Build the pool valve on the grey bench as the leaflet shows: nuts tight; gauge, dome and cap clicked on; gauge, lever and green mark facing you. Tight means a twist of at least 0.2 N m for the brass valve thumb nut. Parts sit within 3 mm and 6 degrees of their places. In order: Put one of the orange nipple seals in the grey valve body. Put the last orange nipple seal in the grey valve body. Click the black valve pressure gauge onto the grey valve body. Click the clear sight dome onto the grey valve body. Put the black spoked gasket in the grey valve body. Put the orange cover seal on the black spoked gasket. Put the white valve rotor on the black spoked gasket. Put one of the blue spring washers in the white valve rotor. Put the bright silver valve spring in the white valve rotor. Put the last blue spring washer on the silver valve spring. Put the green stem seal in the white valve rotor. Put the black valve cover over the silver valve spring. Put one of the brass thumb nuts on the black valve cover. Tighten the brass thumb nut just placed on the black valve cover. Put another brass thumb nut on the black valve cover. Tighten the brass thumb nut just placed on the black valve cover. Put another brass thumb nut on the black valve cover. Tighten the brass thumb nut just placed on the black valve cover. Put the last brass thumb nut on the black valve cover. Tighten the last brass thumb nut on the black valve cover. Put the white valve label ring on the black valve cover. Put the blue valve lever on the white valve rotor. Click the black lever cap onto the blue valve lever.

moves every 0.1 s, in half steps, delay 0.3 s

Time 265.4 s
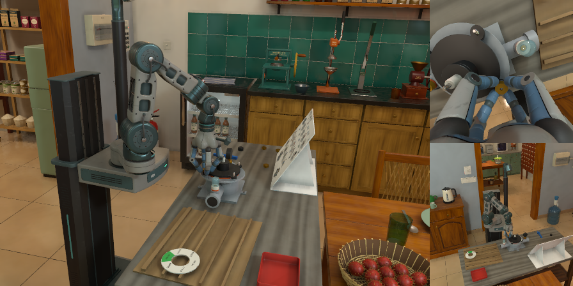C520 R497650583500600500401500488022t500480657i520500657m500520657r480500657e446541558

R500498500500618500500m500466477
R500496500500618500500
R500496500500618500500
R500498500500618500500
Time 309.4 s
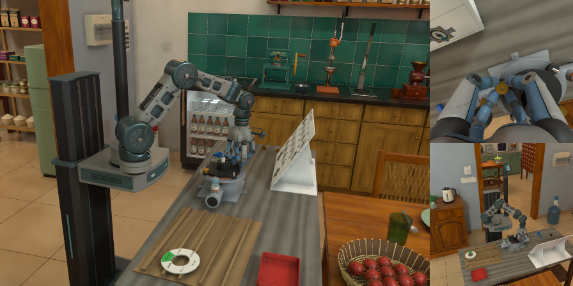C520 R532650604500600500402500479024t500480658i522500658m500522658r479500657e473557573

R498500500500618500500t500524486i465500478m500465477r532500478
R498498500500618500500t500524486i465500477m500465476r532500478
R498498502500616500500
R498498502500616500500m500465476
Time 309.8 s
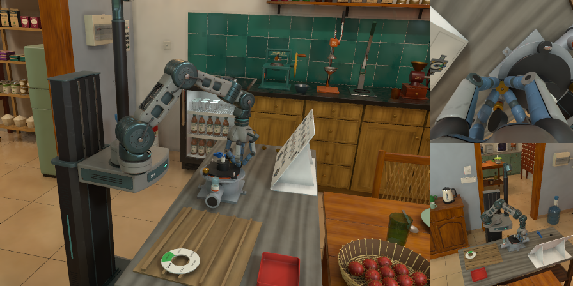C520 R532650604500600500406500534019t500482657i521500657m500520657r482500656e473557572

R498498502500618500500
R498498502500618500500e496506500
R498498504500618500500
R498498504500618500500
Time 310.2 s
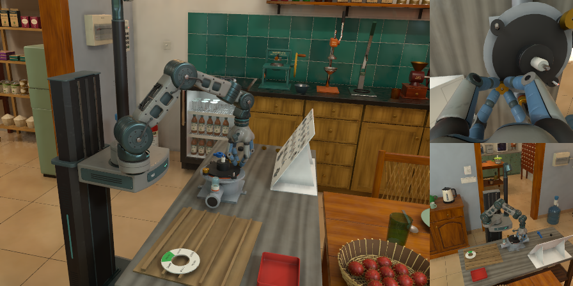C520 R532650603500600500465500594018t500482657i520500656m500520657r482500656e473557573

R500498504502616500500
R500498504502616500500
R500498504502618500500e498504498
R500498504500618500500
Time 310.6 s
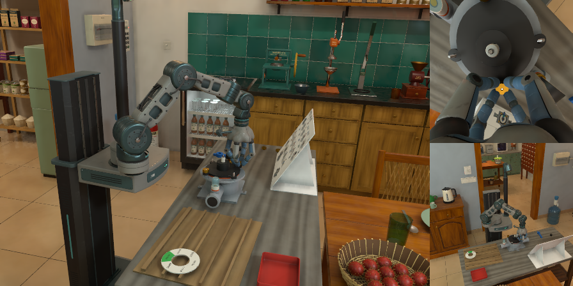C520 R532651603500600499550501587018t500482657i520500656m500520657r482500656e473558573

R500496504500618500500
R502498504500618500500
R502498504500618500500e494508498
R502496502500618498500
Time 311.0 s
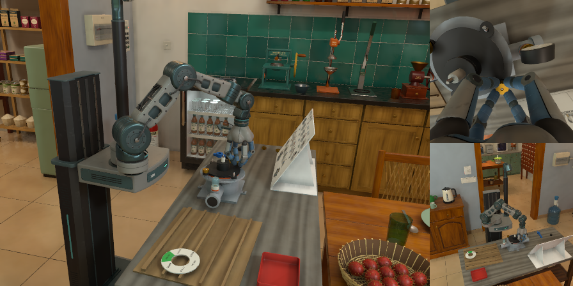C520 R531651603500600500596500529018t500482657i520500656m500520657r482500656e472558572

R502496502502618498500
R502498502502618498500
R502496500500618500500m501465476r533500477
R502496500500618500500
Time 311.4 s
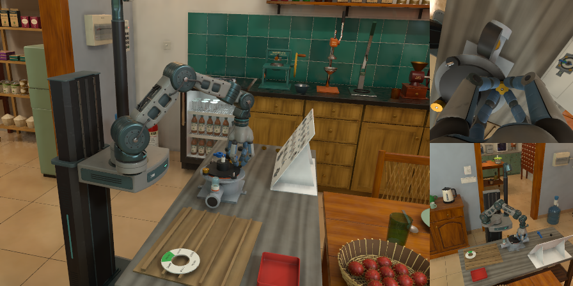C520 R531651603499600499578500437018t500482657i520500656m500520657r482500656e472559573

R502498500500620500500e496504498
R500498500500622498500
R500498500500614500500
R500498498500574500500
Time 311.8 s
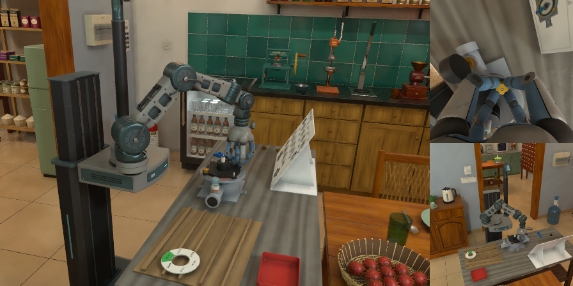C520 R531651604499600500504500400018t500483657i519500656m500520657r482500656e472559572

R500498498500532500500
Ri464500476m501463475
Rt500521488m501462475r531500479
Rt500520488i464500476m501463475r529500480
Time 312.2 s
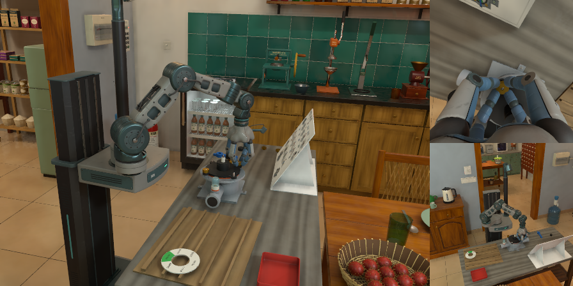C520 R532650604500600500438500422019t500483656i521500657m500522657r482500656e472559572

Rm501463475
Rt500519489i465500477m502463476r528500481
R500498492500514500500m502464477
R500498492500534500500i466501478m502464477r527501482
R498498492500538500500t501518489i466501478m502464477r527501482
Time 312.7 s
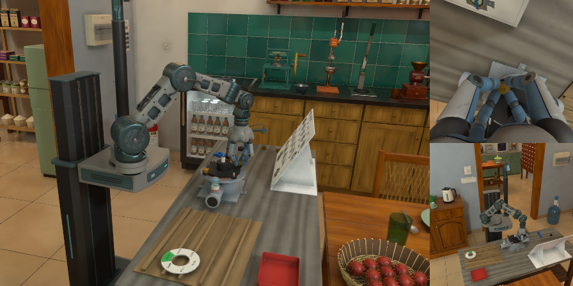C520 R532650605500600500435500424019t500485656i522500657m500522658r484500656e472559573

R498498490500524502500t501517490i465501478m502464477r525501483
Rt501517490i466501478m503464477r525501483
Rt501517490i466502478m503464477r525502483
Rt501517490i466502478m503464476r525502483
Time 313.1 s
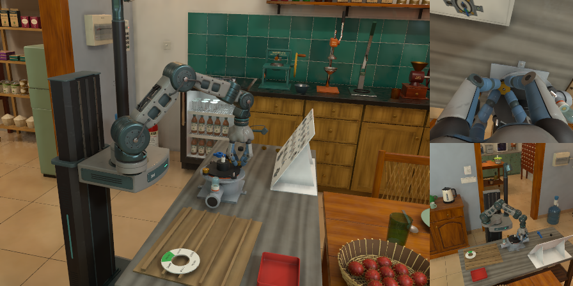C520 R532650605501600500422501437019t500485656i522500657m500523658r485500655e472559573

Rt501517490i466502478m503464476r525502483
Rt501517490i466502478m503464476r525502483
Rt501513493i473502485m503471484r520502488
Rt500504498i491501496m501490496r507501497
R496498492500500500500t500499500i501500500m500501500r499500500
Rt500497500i503500500m500503500r497500500
R496500494t500496500i505500500m500505500r496500500
Rt500490500i508500500m500508499r491500500
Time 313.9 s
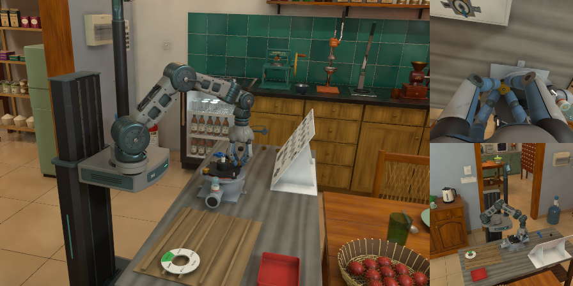C520 R532650605500600501421501438020t500484656i522500657m500523658r484500656e472559573

Rt500489500i505500500m500504499r490500500
Ri502500500m500501499r492500501
Rt500497501m500499500r497500501
Rt500501501
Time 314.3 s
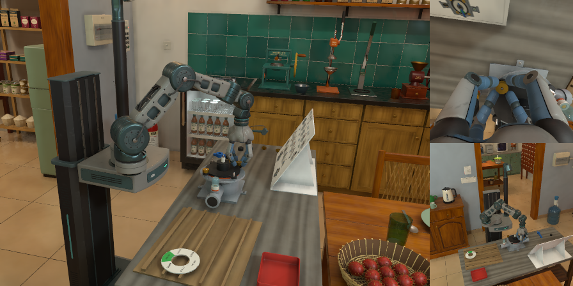C520 R532650604500600501421501439031t500478657i527500657m500528658r478500656e472559572

R500494500
R500480500t500501500
R500460500e490496496
R500440500
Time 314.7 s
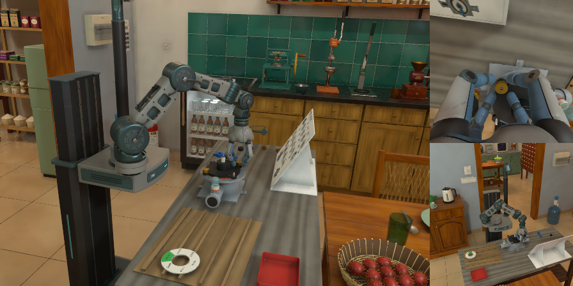C520 R532650604500600501421501438040t500470658i529500657m500529657r471500657e472559572

R498438500
R500452500
R500472500
R500488500
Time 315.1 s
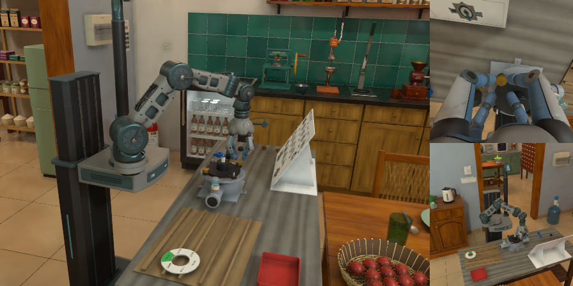C520 R531640604501600501421501438038t500471658i529500657m500529658r471500657e470558571

hold
hold
hold
B499500501
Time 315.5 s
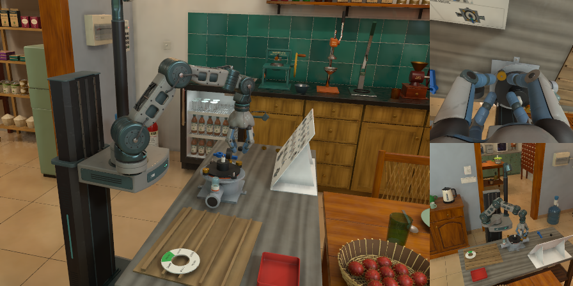C520 R531635604500600501421501438038t500471658i529500657m500529658r471500657e469555570

B492500507
B480500520
B466499535
R496496504 B455498547
R498498504 B447497554
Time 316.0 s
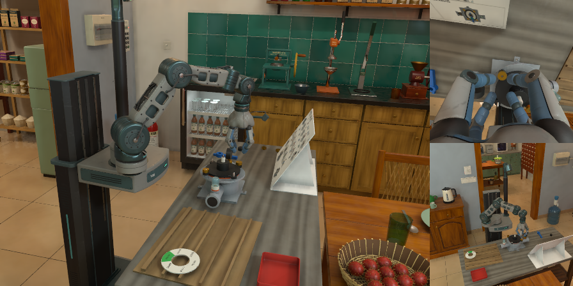C520 R531636605500600501422500438038t500471658i529500657m500529658r472500657e468556571

B443497557
B443497556
B446497552
B453498545
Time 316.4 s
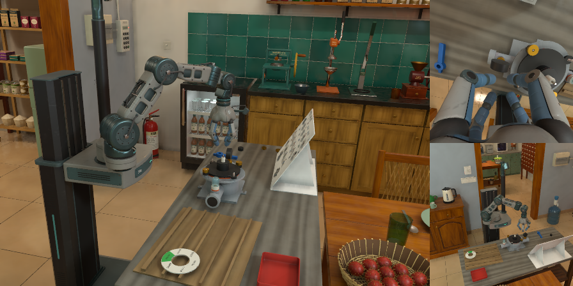C520 R510635627500600501431500428038t500471658i529500657m500529658r472500657e452556585

B463499534
B476499522
R503502497 B491499510
R503502497 B505500507
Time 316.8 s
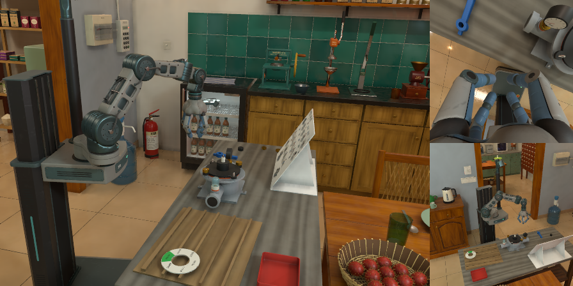C520 R480635650500600500444501417038t500471658i529500657m500529658r472500657e431556599

B516500516
B527500532
R501500503 B537501546
R503502503 B545502557
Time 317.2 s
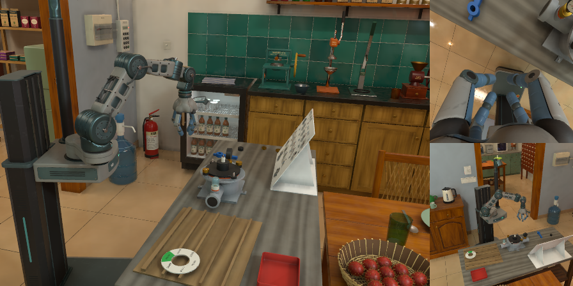C520 R473635655500600501447501415038t500471658i529500657m500529658r472500657e425555602

B552503564
B557503569
B560504572
B562504574
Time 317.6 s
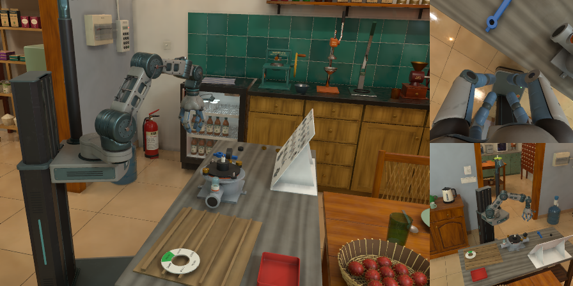C520 R481635670500600501459501409038t500471658i529500657m500529658r472500657e441556612

B561504572
B557504568
R497498500 B552503562
R497498500 B545503552
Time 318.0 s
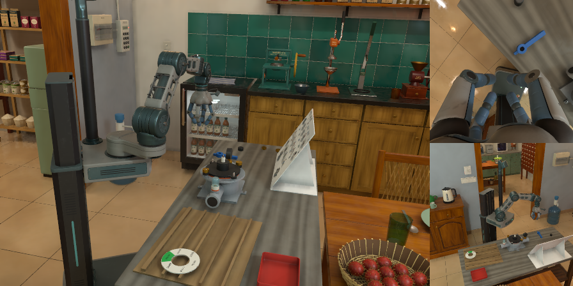C520 R490635699500600501480501402038t500471658i529500657m500529658r472500657e463556633

B536502542
B526501530
R500498497 B516501517
hold
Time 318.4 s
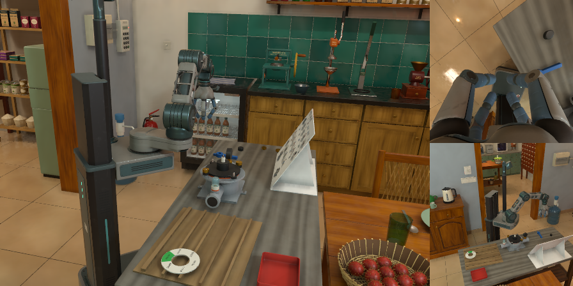C520 R492635725500600500499500400038t500471658i529500657m500529658r472500657e479556655

hold
hold
hold
B500500500
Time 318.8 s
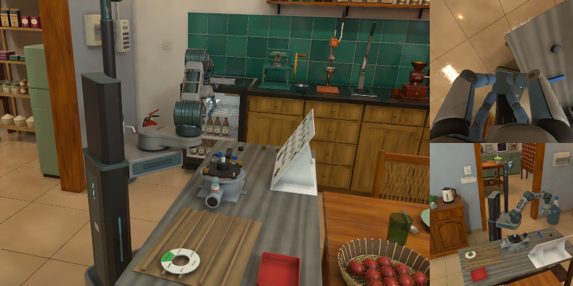C520 R492635734500600500505500400038t500471658i529500657m500529658r472500657e483556663

E491498
E470492
E441485
E410477
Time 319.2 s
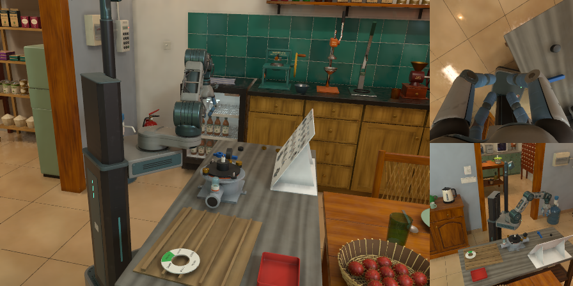C520 R493635734500600501505501400038t500471658i529500657m500529658r472500657e483556663

E383470
E362465
E349462
E344461
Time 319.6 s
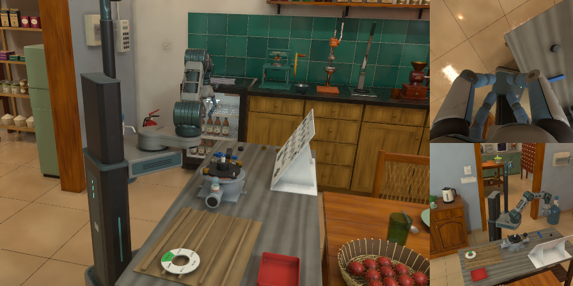C520 R492635734500600501505501400038t500471658i529500657m500529658r472500657e483556663

E349461
E362465
E383470
E411478
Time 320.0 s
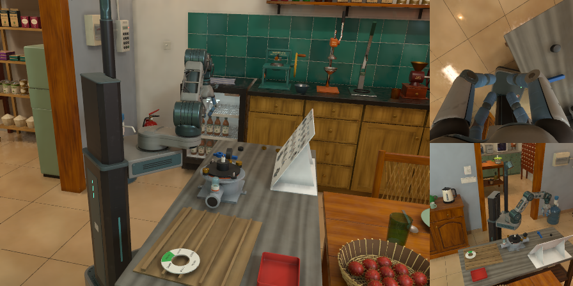C520 R492635734500600501505501400038t500471658i529500657m500529658r472500657e483556663

E444486
hold
hold
hold
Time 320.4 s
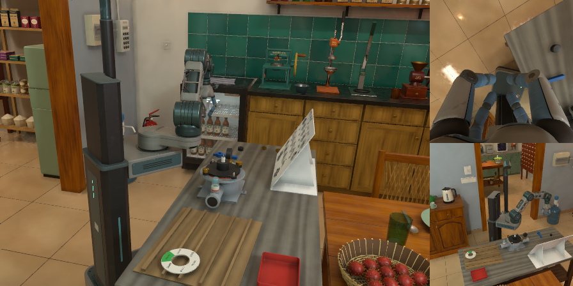C520 R492635734500600501505501400038t500471658i529500657m500529658r472500657e483556663

hold
hold
hold
R514504496t500498500i502500500m500502500r498500500
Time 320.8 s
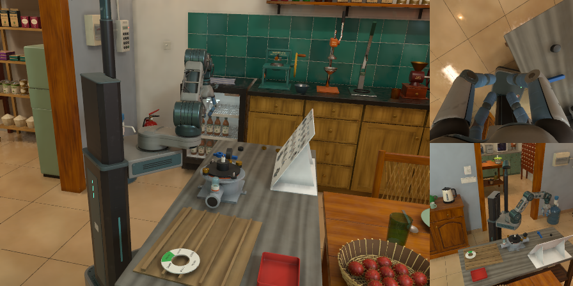C520 R492635734500600501505501400038t500471658i529500657m500529658r472500657e483556663

R534510494
R561520489500498500500
R581526484500496500500
R595530480500494500500
R602532479500492500500
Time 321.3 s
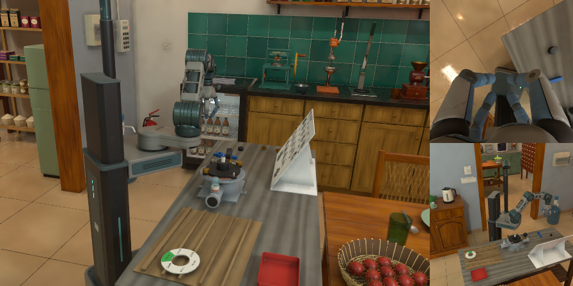C520 R497637733500600501505501400041t500470658i530500657m500530658r470500657e485556663

R603532481500490500500
R601534482500490500500
R600534480501490497500
R600532480501490497500e544532504
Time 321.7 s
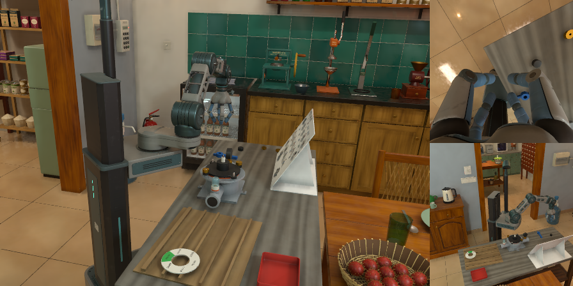C520 R517643729499600500511500401042t500470658i531500657m500531658r470500657e492559663

R600532480502490499500e551536507
R600534480500490500500e552536509
R601534482499490498500e551538512
R599534483501492497500e554544512
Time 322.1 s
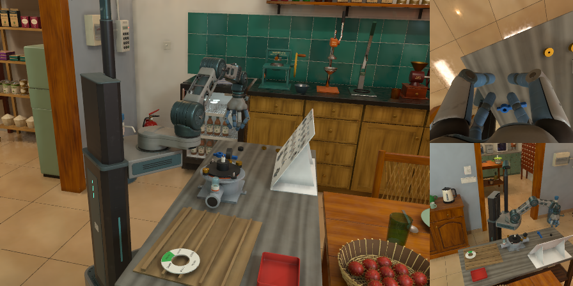C520 R539650725499600500518500402042t500470658i531500657m500531658r470500657e502565665

R594536482502494499500
R585536482502494499500
R569532487
R550526491501498497500
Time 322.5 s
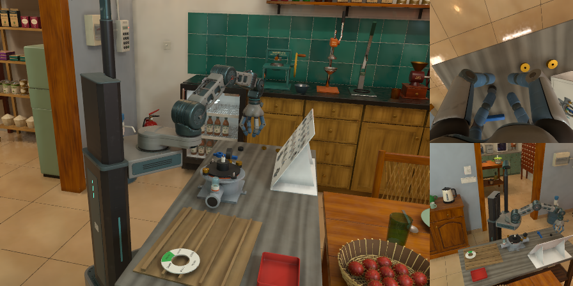C520 R560658720499600500525500403042t500470658i531500657m500531658r470500657e514573667

R532520495
R517516497
R506510499
hold
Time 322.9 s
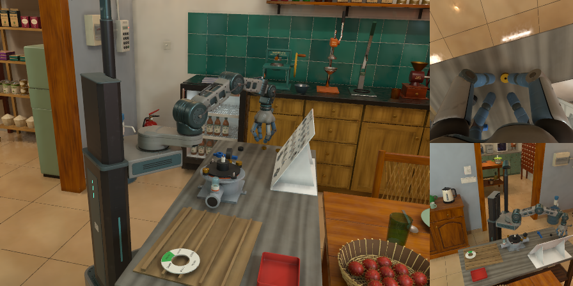C520 R573663718499600500527500404042t500470658i531500657m500531658r470500657e523581669

hold
hold
hold
R499510498
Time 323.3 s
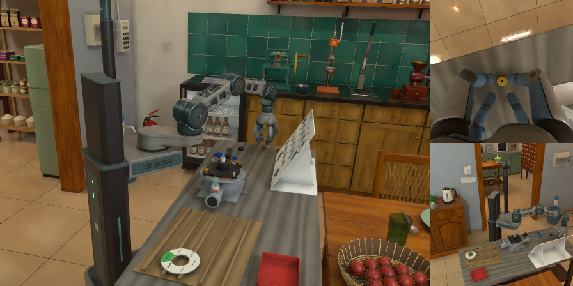C520 R575666718500600500527500404042t500470658i531500657m500531658r470500657e524583669

R501524497498500501500
R501534497
R502538499
R501530497
R499518498
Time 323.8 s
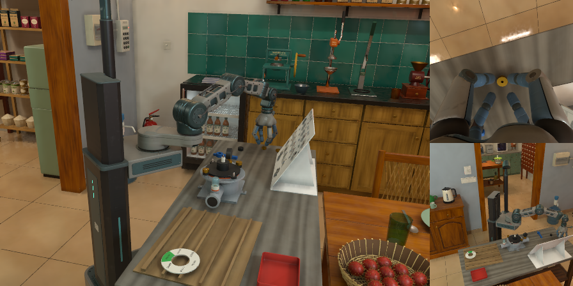C520 R575668717500600500527500404042t500470658i531500657m500531658r470500657e524584670

R500508500
hold
hold
hold
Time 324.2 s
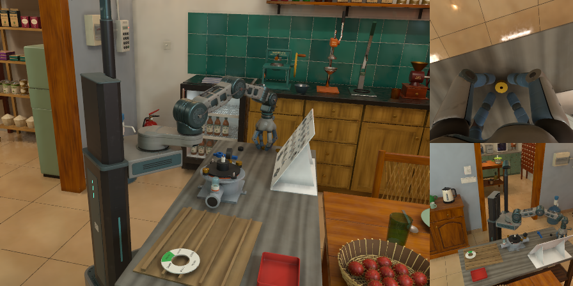C520 R575674717499600500527500404042t500470658i531500657m500531658r470500657e525586670

hold
Rt500512500i488500500m500488500r512500500
hold
Rt500513500i488500500m500488500r512500500
Rt500503499i496500499m500496499r504500499
Rt500507496i490500495m500490495r510500495
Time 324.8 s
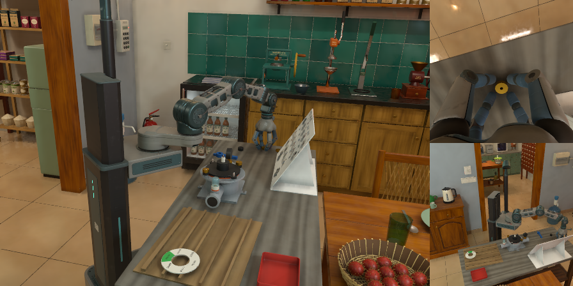C520 R575675717500600500527500404033t500475658i526500658m500526658r474500658e525586670

Rt500512493i482500490m500481490r518500490
Rt500515492i478500487m500477487r522500488
hold
R500492500r520500489
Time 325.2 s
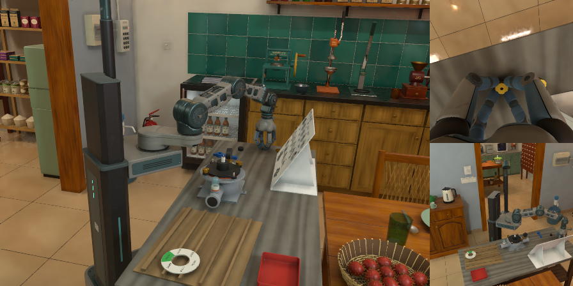C520 R575675717500600500527500404021t500481657i520500657m500520658r481500657e525586670

R500478500t500513493i480500489
R500466500e496492493
R500456500
R499462498
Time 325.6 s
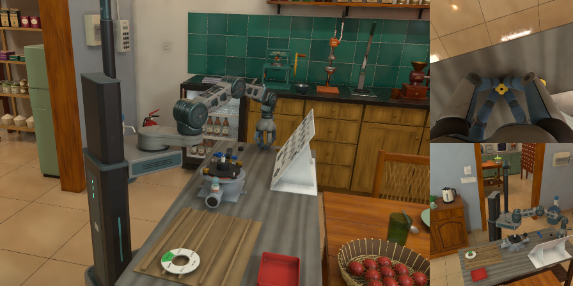C520 R575674717500600500527500404019t500482657i519500657m500520657r481500657e525586670

R500480500
hold
hold
hold
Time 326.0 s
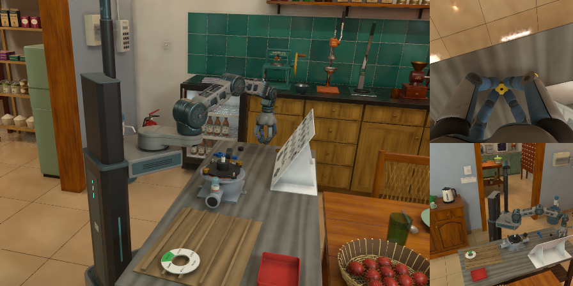C520 R575666717500600500527500404019t500482656i519500657m500520657r481500657e524583669

R498484497500498500500
R493468492500492500500
R481454472500476500500
R468448449500460500500
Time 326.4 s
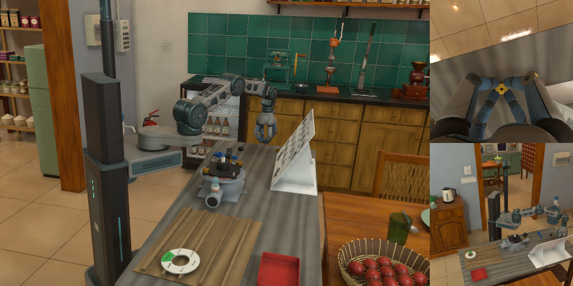C520 R575666717500600500527500404019t500482656i519500657m500520657r481500657e524583669

R455448429500442500500
R446454418500430500500
R442462414499418503500e445446416
R441466412499412503500e444452417
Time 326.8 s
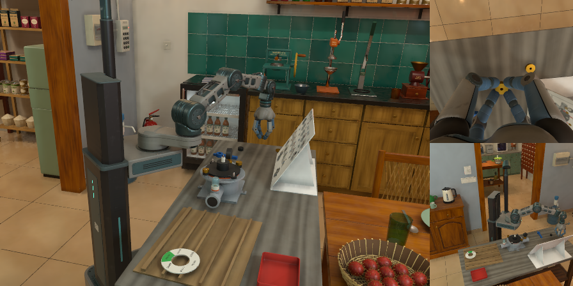C520 R570656709500600500548500412019t500482656i519500657m500520657r481500657e520576663

R442470414499408503500e445454423
R443474415499408503500e444458426
R445476416499406503500e445460430
R446478418498406501500e443464436
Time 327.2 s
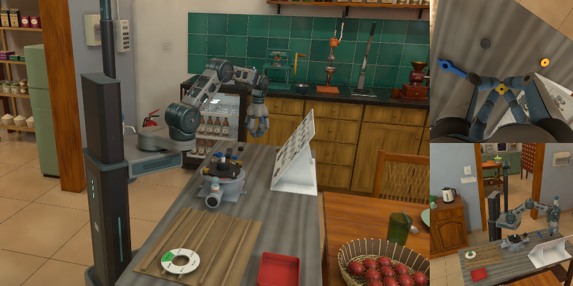C520 R560649693501600500585500447019t500482656i519500657m500520657r481500657e509564646

R449480421498406501500e443468439
R450480423499408503500
R450480423499408503500
R450480423498408501500
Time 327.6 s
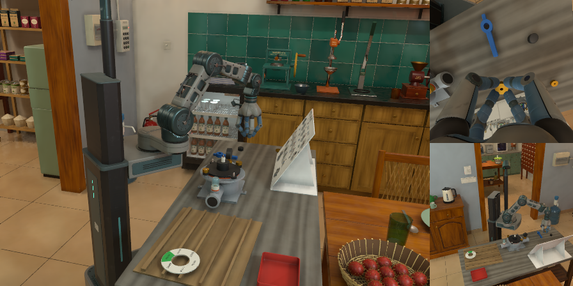C520 R548644676501600500599499513019t500482656i519500657m500520657r481500657e496555631

R450478423498406501500
R449478421498406501500
R448480420499408503500
R446480418499408503500
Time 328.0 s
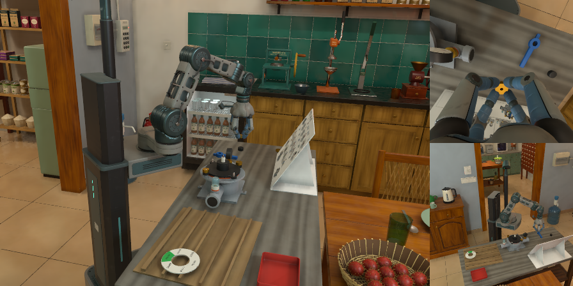C520 R536639657501600500562499578019t500482656i519500657m500520657r481500657e484548618

R444480414498406501500
R441480412498408501500
R440484410498412501500
R441488409498418501500
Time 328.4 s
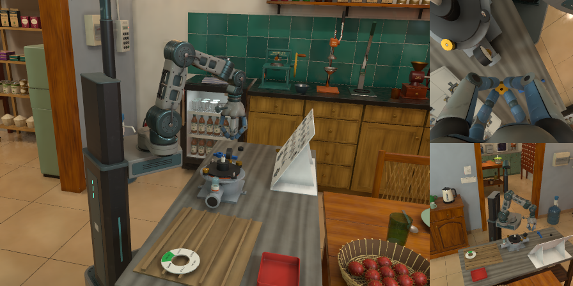C520 R526635642500600501507499600019t500482656i519500657m500520657r481500657e470543606

R444498414500430500500
R451508425500442500500
R462522444498456501500t500512494m500478487r521500488
R476530463498470501500
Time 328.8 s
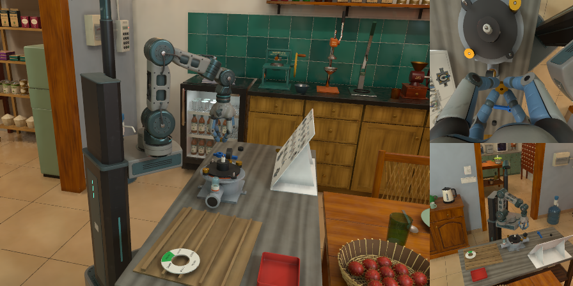C520 R512632621500600500440500580019t500482656i519500657m500520657r481500657e452541596

R489530481498486501500
R496522493
R500512500
hold
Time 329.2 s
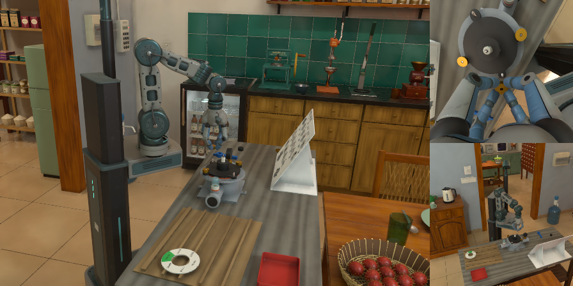C520 R505636611500600500420500561019t500482657i519500657m500519657r481500657e442541593

Rt500510496i483500491m500481490r517500491
Rt500508497i486500493m500484492r514500493
hold
hold
